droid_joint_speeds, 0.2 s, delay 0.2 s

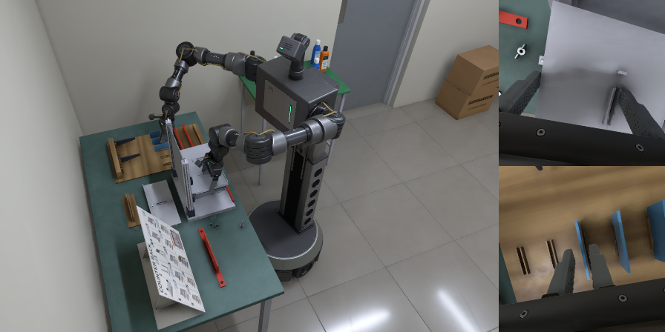R joints 90 64 -122 99 -45 -20 -44, 517 -497 934, 33 -9 -94, -26 -97 0, 20. L joints 99 2 -109 97 -63 -7 -9, 520 -19 1043, 22 -14 -97, -26 -96 9, 104. Torso joints 861. Base. Camera 1158 1082 2428, -44 -55 -72, -80 60 3

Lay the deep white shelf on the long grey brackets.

[0.00, 0.00, 0.00, 0.00, 0.00, 0.00, 0.00, 0.82, -0.04, -0.02, -0.02, -0.04, 0.02, -0.03, -0.03, 0.14, 0.000, 0.000, 0.000, 0.00]
